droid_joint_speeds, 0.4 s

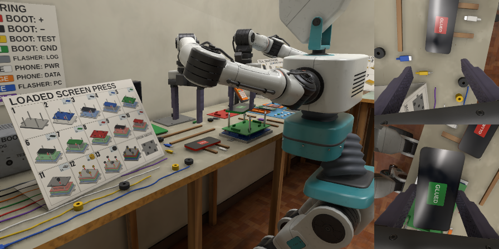R joints 110 -4 -81 92 110 -96 -1, 310 98 145, 0 0 -100, 98 17 0, 73. L joints 128 67 -110 112 -71 99 -38, 389 331 129, -1 0 -100, -99 -16 1, 89. Torso joints 281. Base. Camera -258 1050 390, 64 -71 -28, -74 -67 -1

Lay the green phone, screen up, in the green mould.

[0.00, 0.00, 0.00, 0.00, 0.00, 0.00, 0.00, 0.49, 0.00, 0.00, 0.00, 0.00, 0.00, 0.00, 0.00, 0.31, 0.000, 0.000, 0.000, -0.466]
